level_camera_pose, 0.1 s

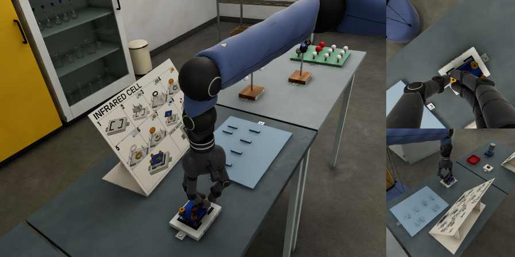R -23 629 576, 0 100 0, -96 0 -27, 0, tips 0 -12 176, 15 8 178, -15 12 179. Camera 684, -6 57 82, 100 10 0
R494657394500600500404500473000t500500500i500500500m500500500

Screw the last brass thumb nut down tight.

R494657394500600500401500513000t500504498i500497499m500494498
